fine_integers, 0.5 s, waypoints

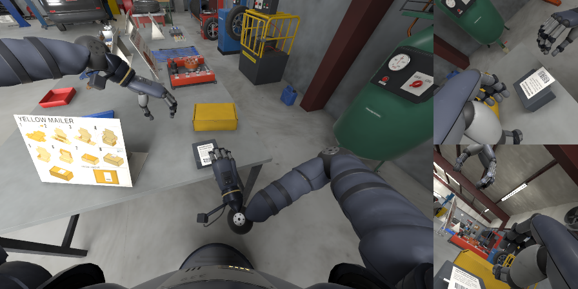R 443 14 967, 84 26 -47, 45 14 88, 26, tips 15 27 125, 21 67 125, 4 67 125, -12 68 121, -28 70 109. L 539 195 1093, 0 0 -100, -24 97 0, 54, tips 15 -12 125, 21 -81 125, 4 -81 125, -13 -82 122, -27 -84 109. Base. Head 0 49. Camera 129 1 1410, 66 0 -76, 0 -100 0
44279,1385,96705,13476,18226,10965,2553,1525,2658,12461,2093,6692,12514,431,6729,12504,-1229,6759,12133,-2779,6957,10946,53947,19514,109340,3743,-31189,65,5373,1489,-1219,12464,2132,-8086,12532,401,-8097,12549,-1261,-8160,12179,-2708,-8383,10910,0,0,0,-6,8556

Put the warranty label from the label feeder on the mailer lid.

45378,1811,87737,13484,18212,10969,2549,1525,2597,12380,2090,6705,12517,433,6742,12510,-1233,6764,12110,-2772,6943,10944,53888,19483,109370,3743,-31193,59,5306,1500,-1204,12464,2136,-8091,12530,404,-8107,12549,-1258,-8173,12181,-2710,-8395,10908,-5,0,-3,12,8557
